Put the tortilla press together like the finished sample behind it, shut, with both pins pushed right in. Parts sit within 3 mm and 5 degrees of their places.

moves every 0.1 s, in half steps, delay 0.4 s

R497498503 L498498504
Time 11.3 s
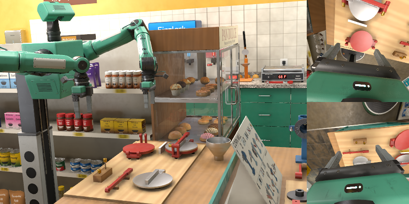C510 R424589674500600501526499596110e338521639 L496599760500600500474500404110e482499841

hold
R497498501500502500500
R499500497503506499500
R498502495503510499500e494504499
R499506493504514500500 L497498501
R502508490507518499500e494506499
R503512488510522498500e496518500
R503514488510524498500
R504518486512526499500
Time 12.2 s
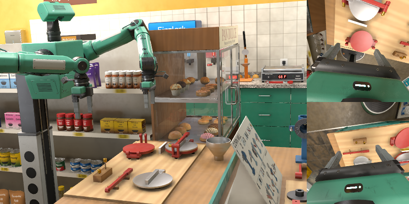C510 R424590673500600502531498595110e338523639 L496599760500600500474500404110e482500841

R508520488512528499500e498536499
R510522487513532499500e495550498
R514526489515534500500e503548499
R519528493515534500500
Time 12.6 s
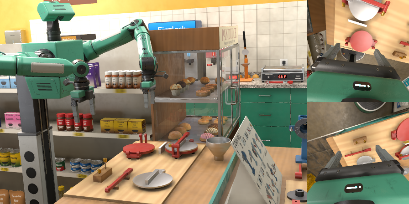C510 R426593670502600509545491589110e336526639 L496599760500600500474500404110e482499841

R520532494516532503500e511554496
R526534496518534504500e517556497
R530534501518534504500e525552498
R534534502517532506500e529548498
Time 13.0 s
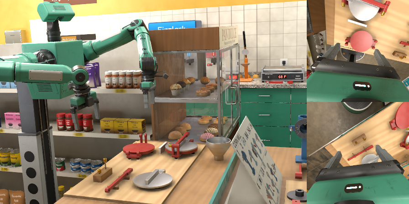C510 R429598667505598519565482574110e335532639 L496599760500600500474500404110e482500841

R537534506515532507500e536546499
R541534507515532507500e540538498
R544534509514530508500e545532498
R546530510513528510500e551528499
